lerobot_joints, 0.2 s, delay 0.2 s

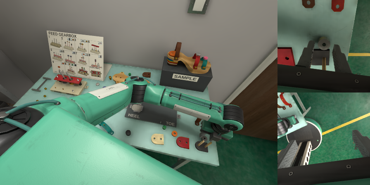R joints 148 61 -120 97 -61 108 -146, 495 -415 521, 0 0 -100, 0 -100 0, 110. L joints 60 -4 -86 85 59 -93 91, 458 -166 36, 1 0 -100, 8 -100 0, 37. Torso joints 675. Base. Head 27 52. Camera 122 31 658, 55 28 -79, 46 -89 0
{"right_j1.pos": 147.7, "right_j2.pos": 60.8, "right_j3.pos": -120.3, "right_j4.pos": 97.2, "right_j5.pos": -61.4, "right_j6.pos": 108.2, "right_j7.pos": -146.3, "right_grip.pos": 100, "left_j1.pos": 60.3, "left_j2.pos": -3.8, "left_j3.pos": -86.1, "left_j4.pos": 84.9, "left_j5.pos": 59.4, "left_j6.pos": -92.7, "left_j7.pos": 91.4, "left_grip.pos": 34, "t1.pos": 674.6, "forward.pos": 0.0, "left.pos": 0.0, "turn_left.pos": 0.0, "pan.pos": 27.1, "tilt.pos": 52.0}

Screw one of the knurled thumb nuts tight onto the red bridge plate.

{"right_j1.pos": 147.7, "right_j2.pos": 60.8, "right_j3.pos": -120.3, "right_j4.pos": 97.2, "right_j5.pos": -61.4, "right_j6.pos": 108.2, "right_j7.pos": -146.3, "right_grip.pos": 100, "left_j1.pos": 58.7, "left_j2.pos": -3.9, "left_j3.pos": -87.2, "left_j4.pos": 83.1, "left_j5.pos": 57.9, "left_j6.pos": -90.8, "left_j7.pos": 90.5, "left_grip.pos": 34, "t1.pos": 674.7, "forward.pos": 0.2, "left.pos": 0.2, "turn_left.pos": 0.0, "pan.pos": 27.0, "tilt.pos": 52.0}
